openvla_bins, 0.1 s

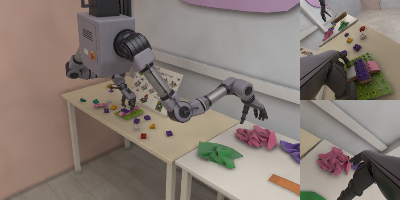R 512 98 1537, -1 91 41, 86 -20 47, 96, tips 15 -12 123, 26 105 124, 5 106 125, -16 106 122, -40 102 103. L -146 58 2049, -2 93 38, -81 -24 54, 26, tips 15 -18 109, 23 -74 110, 5 -43 74, -11 -40 66, -27 -38 59. Base. Camera 910, 1 -91 -41

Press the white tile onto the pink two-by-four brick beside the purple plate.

128 128 128 128 128 128 255 128 128 128 128 128 128 128 128 128 128 128 128 128 128 128 128 128 128 128 128 128 68 128 128 128 128 128 128 128 128 128 128 128 128 128 128 128 128 128 128
